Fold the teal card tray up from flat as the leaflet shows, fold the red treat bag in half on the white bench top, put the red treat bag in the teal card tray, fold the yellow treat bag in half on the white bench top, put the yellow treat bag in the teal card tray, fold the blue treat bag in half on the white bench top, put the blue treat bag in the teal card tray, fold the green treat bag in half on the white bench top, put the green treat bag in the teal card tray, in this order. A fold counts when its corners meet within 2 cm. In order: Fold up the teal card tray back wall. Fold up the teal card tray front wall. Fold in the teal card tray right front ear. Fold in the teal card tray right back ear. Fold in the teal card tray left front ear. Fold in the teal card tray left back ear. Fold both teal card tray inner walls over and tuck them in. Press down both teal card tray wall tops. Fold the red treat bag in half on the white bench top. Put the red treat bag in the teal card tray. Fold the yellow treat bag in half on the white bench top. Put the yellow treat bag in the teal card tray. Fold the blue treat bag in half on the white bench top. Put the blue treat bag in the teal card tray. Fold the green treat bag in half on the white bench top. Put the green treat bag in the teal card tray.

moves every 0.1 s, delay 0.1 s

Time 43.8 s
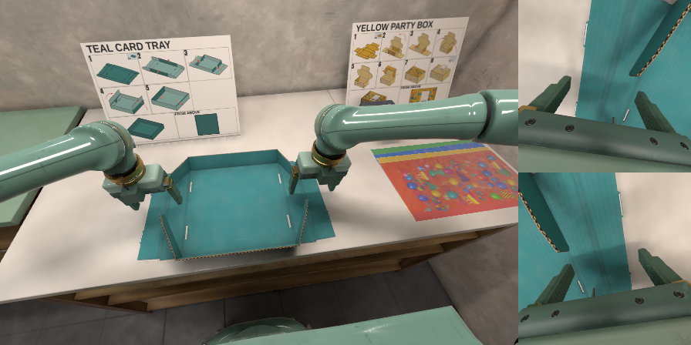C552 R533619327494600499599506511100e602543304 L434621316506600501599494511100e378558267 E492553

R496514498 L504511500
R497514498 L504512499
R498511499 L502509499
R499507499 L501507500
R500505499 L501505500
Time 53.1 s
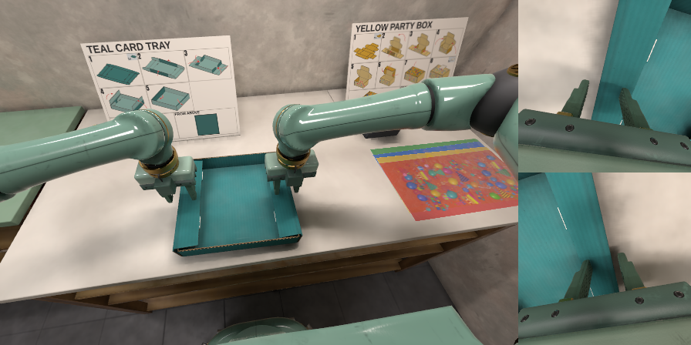C552 R516617325500600500599500511041e585542313 L450618319501600500599499512045e389557280 E492553

R498511499500500499494 L503516500499501501491
R498513500 L504518500499501502500
R499513500500500498490 L503517500499500503496
R500513500500500497500 L502514499
R500513499500500497500 L500512499500500502500
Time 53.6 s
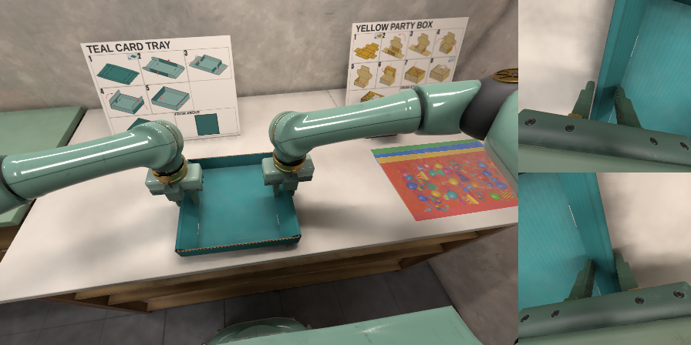C552 R515622325502600500599498511032e582545314 L452624319499600500599501511032e392561281 E492553

R500510499500500497497 L499509500500500502500
hold
L499504500499500501497
L499503500500500501496
hold
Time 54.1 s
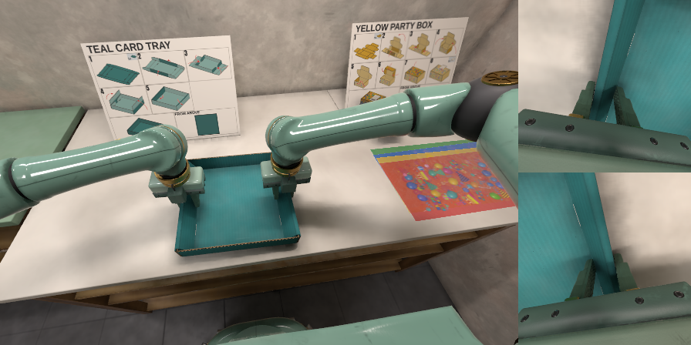C552 R515623325504600500599496511030e581545314 L452626319497600500599503511030e393561281 E492553

hold
hold
hold
R500500500500500500500 L500500500500500500500
hold
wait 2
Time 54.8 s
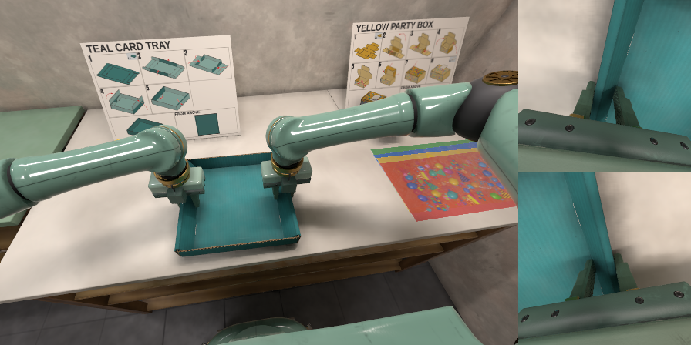C552 R515623325503600500599497511030e581545314 L452626318497600500599503511030e393561281 E492553

hold
R500503499 L500501500
R499505499 L500502500499500501500
hold
R500499500500500500500 L500500500500500500500
R500499500
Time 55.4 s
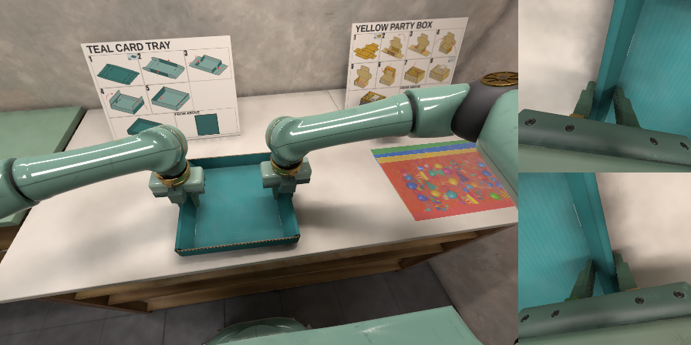C552 R515623325503600501599497511030e581546314 L452626318497600500599503511029e393561281 E492553

hold
hold
hold
R502500499500500497490 L498500499500500503490
R504500499500500495490 L497500499500500505490
R505500500500500496490 L495501499500500504490
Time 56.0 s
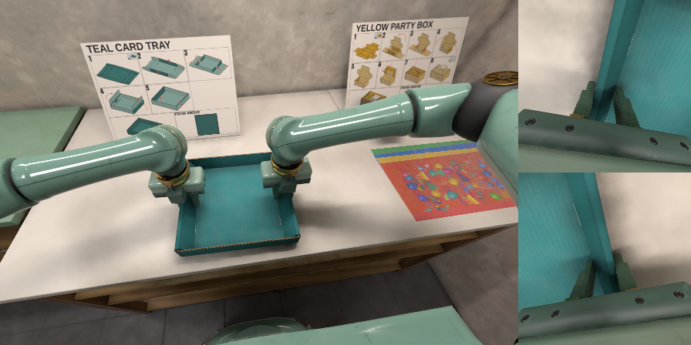C552 R515623325505600501599495511025e580545314 L452625318496600500599504511025e393561282 E492553

R505501500500500498490 L494501499500500502490
R505501500500500501490 L494502499500500499490
R504501500499500503490 L495502499500500497490
R504502500499500505490 L496502499500499495490
R502502499499500505491 L498502500500500494491
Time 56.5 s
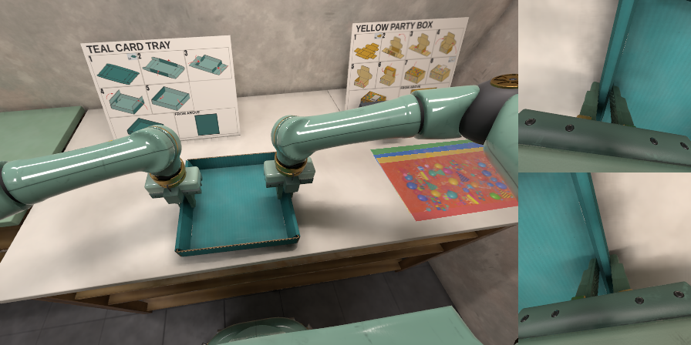C552 R516623325497600500599503511017e586547312 L451625318503600501599497511016e389562278 E492553

R501502499499500505492 L499503500500500495493
R500502500499500505493 L500503500501499495494
R500503499500500503494 L501503500500500497494
R499503499500500501494 L501503500500500498494
R499503499500500501494
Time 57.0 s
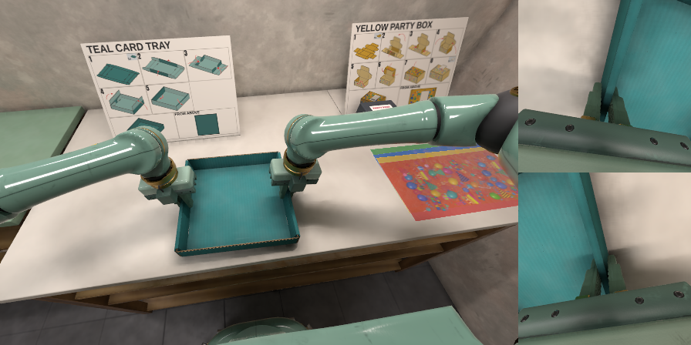C552 R516623325489599499599511511011e590548310 L450625318510600501599490511012e387563276 E492553

hold
R499503499500500500500
R500503500500500496500 L500503500500500502500
R501502500500500492500 L499503500499500507500
R502502500501500487500 L498503499498500512500
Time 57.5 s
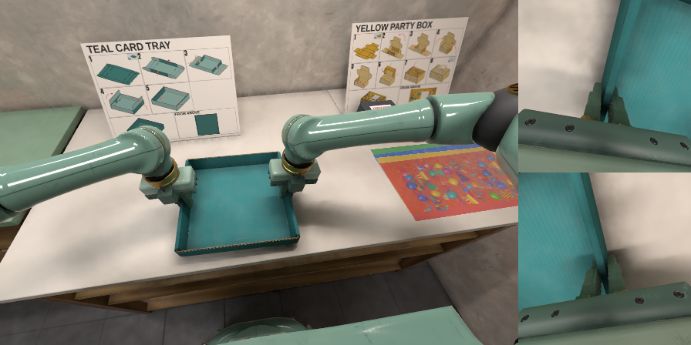C552 R517623325495600499599505511011e587547312 L450625318505600501599495511011e389562277 E492553

R503502500502500485500 L497503499498500515500
R502503500502499487500 L498503499499500513495
R502503500502500488495 L497504500499500512495
R503504500501500488495 L497505500499500512495
R503505500502500488494 L497505500499500512494
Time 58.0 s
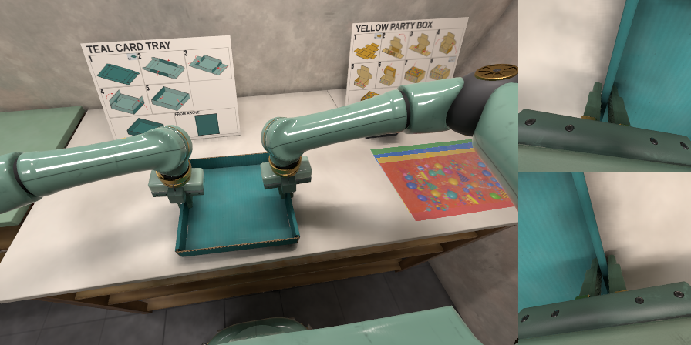C552 R518623325515599501598485511013e576543316 L449626318486599499598514511013e396559284 E492553

R502505500501500491494 L497505500499500510494
R502505500501500494493 L497505500499500507493
hold
hold
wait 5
R501505500500500501507 L499505500500500499507
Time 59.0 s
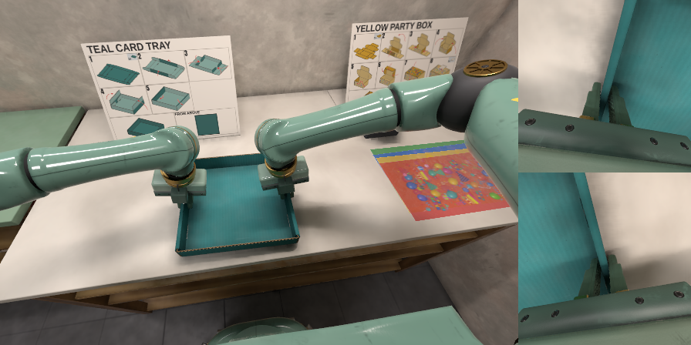C552 R518623325518598502598482511014e574543316 L449626318482598498598518511014e397558286 E492553

R500506500499500507510 L500505500501500493510
R499507500498500511509 L500505500501500490510
R499499499499500512500 L501497500501500489500
R500482498500500508500 L501481499501500493500
R500469500500500503497 L500468500501500498497
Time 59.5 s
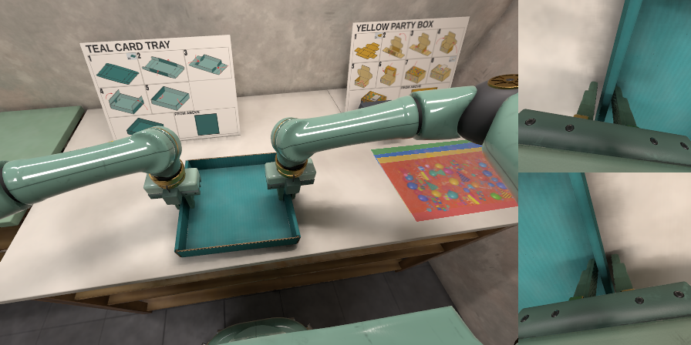C552 R517622324501600500599499511023e585545313 L450623318500600500599500511023e390560279 E492553

R499469501 L500469500
R499477500 L500477499
L500489500
R500500499500500499480 L501500500500500500480
R499506499 L502506500
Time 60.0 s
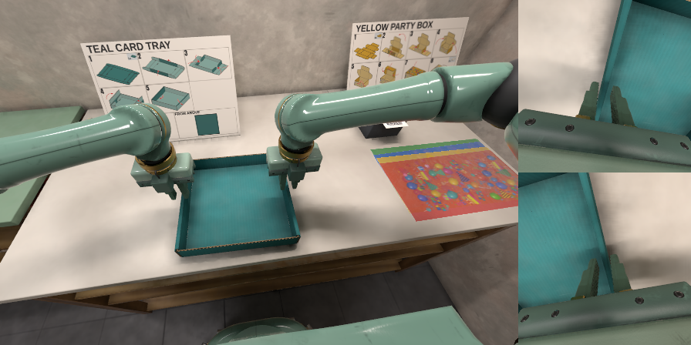C552 R517612325501600500599499512000e586539313 L450614318500600501599500511000e389554280 E492553

R498508499 L502508500
R499509499 L501509500
R500508500 L500508499
R501509500 L500509499
R501509500
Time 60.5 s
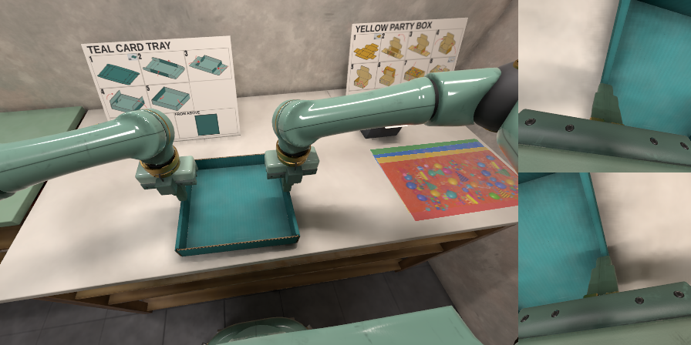C552 R516615325501600500599499512000e584541314 L451616319500600501599500511000e390556281 E492553

R501509500 L499509499
hold
hold
hold
R501511500 L499510499
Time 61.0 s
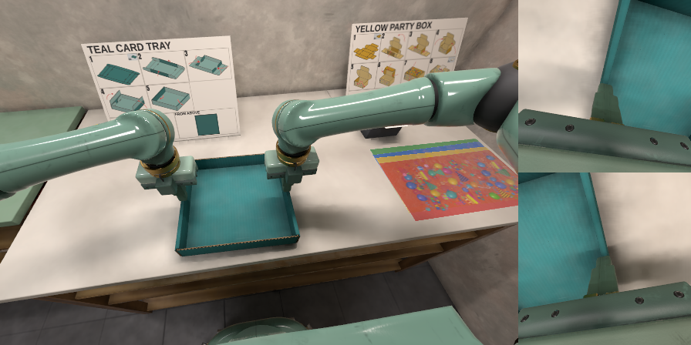C552 R516615325501600501599499512000e584541314 L450616319500600501599500511000e389556281 E492553

R501510500
R501501500 L499501499
R502489500 L499489499e499495500
R504469501 L499470499e498484502
R510457499500499501522 L496458498500500500515e495475501
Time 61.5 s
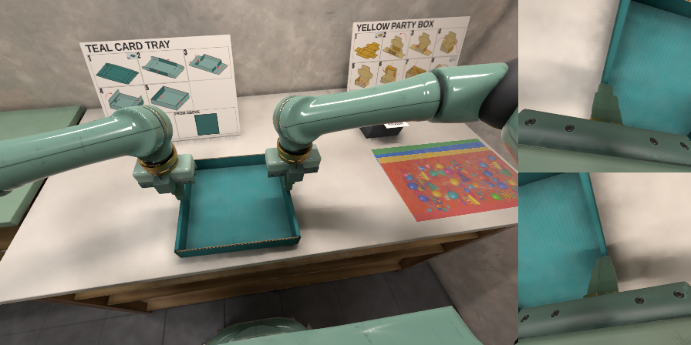C552 R517608325501600500599499512000e586536312 L450610318500600501599500511000e389552280 E492553

R528470500500497500500 L480468495
R546488503499497500512 L463484493499500500508
R554496503499497500500 L455494492
R556498502500498500506 L453497491500500500505
R556499501500498499500 L453498490
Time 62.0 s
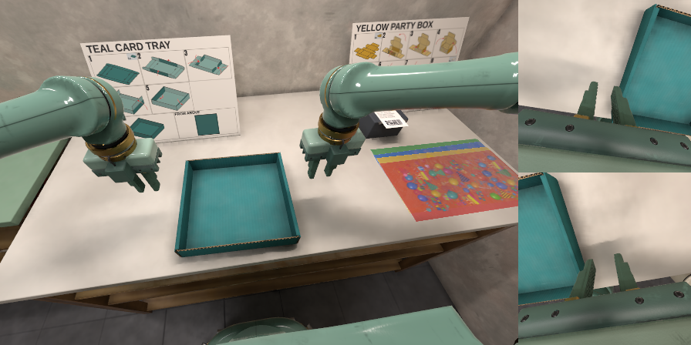C552 R541600326500600500599500516037e607533300 L431601315500600501599499511028e376546268 E492553

R556499502499498499506 L453499491500499501504
R556500502 L453499491
R556500502500499499505 L453499491499500500504
R556500502 L453500491
R553500502500499499500 L457500492
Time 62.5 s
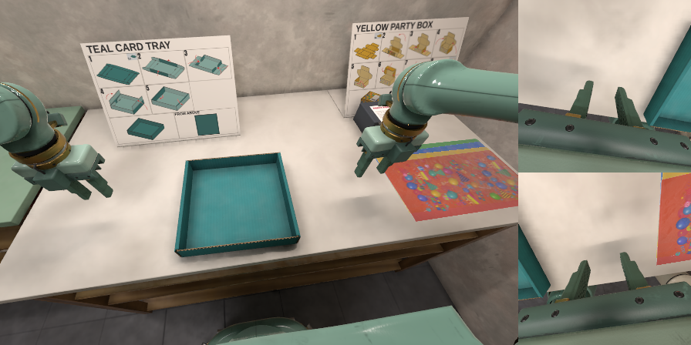C552 R571600328500600500598500519048e625536281 L405600310501600500599499511036e366544249 E492553

R533500501 L474500495
R511500500 L491500498500500501500
hold
hold
hold
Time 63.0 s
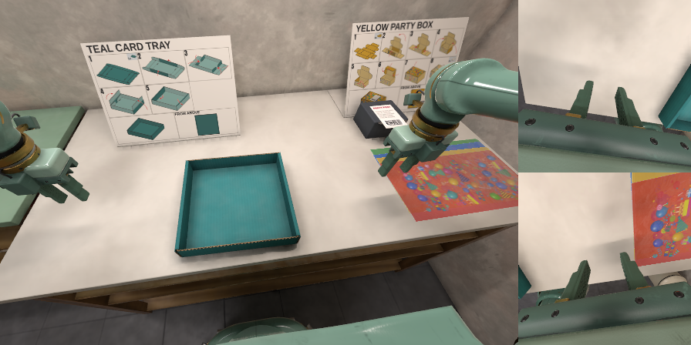C552 R579600328500600500598500520048e628536276 L398600309500600500599500511036e365544245 E492553

B500495500
B500486500
B500476500
B500467500
B500459500
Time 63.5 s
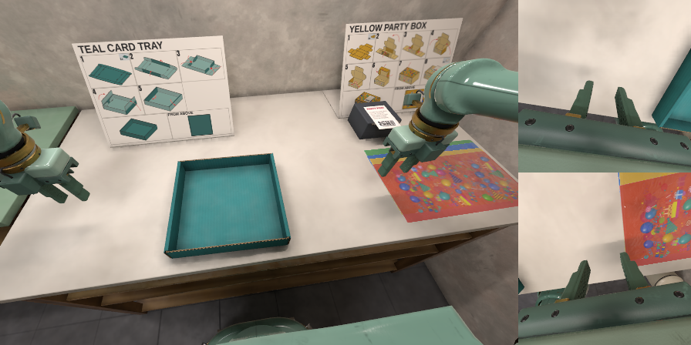C552 R579600328501600500598499520048e629536276 L398600309500600500599500511036e365544245 E492553

B500453500
B500448500
B500445500
B500443500
B500443500
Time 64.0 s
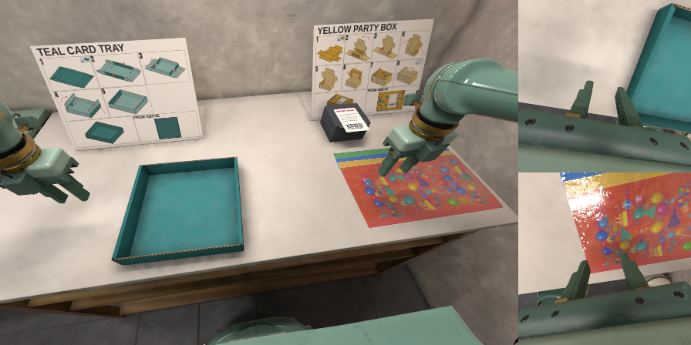C552 R579600328501600500598499520048e628536276 L398600309500600500599500511036e365544245 E492553

B500446500
R500500499 B500450500
B500456500
B500463500
B500471500
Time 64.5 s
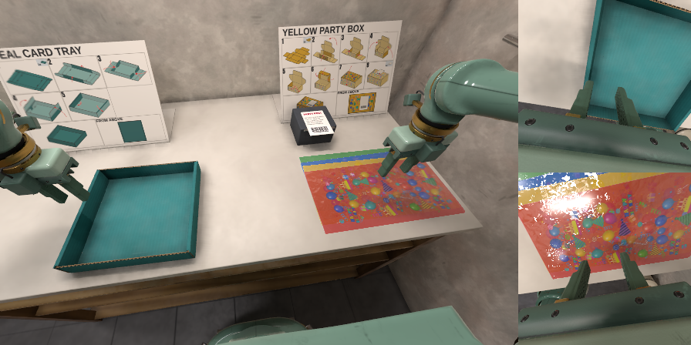C552 R579600328500600500598500520048e628536276 L398600309500600500599500511036e364544245 E492553

B500480500
B500491500
hold
L498501499
hold
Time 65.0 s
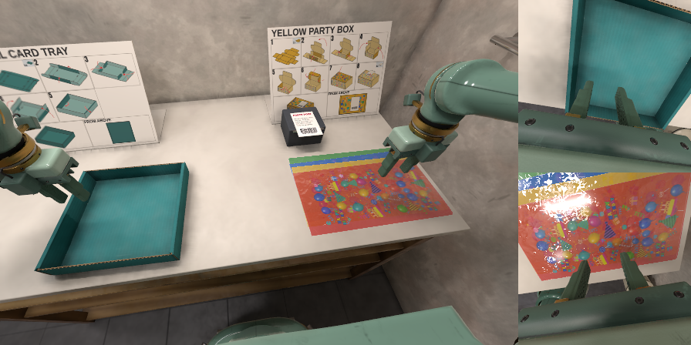C552 R579600328501600500598499520048e629536276 L398600309500600500599500511036e365544245 E492553

hold
R499514501
R496529502
R496534502
R497534502
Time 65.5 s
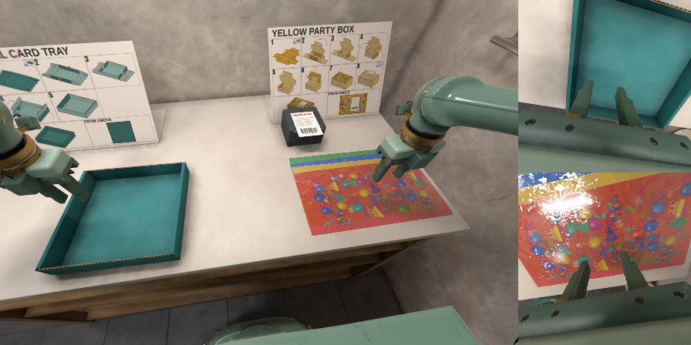C552 R578610329501600500598499519048e627539278 L398600309500600500599500511036e365544245 E492553

R497533502
R496532502
R497524501
R499515500
R501509499
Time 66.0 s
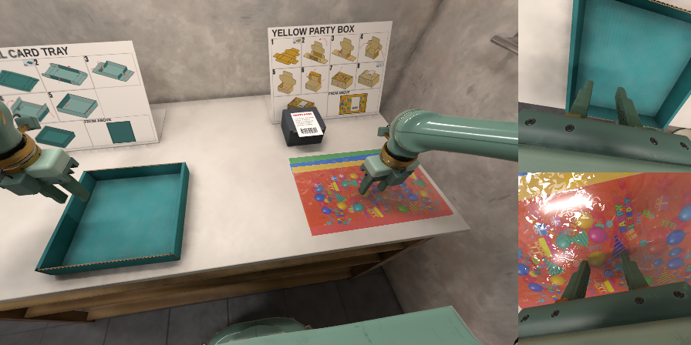C552 R576625330500600500598500519048e624544282 L398600309500600500599500511036e365544245 E492553

R500506499
R500503500
R500501500
hold
R500500500500499500500
hold
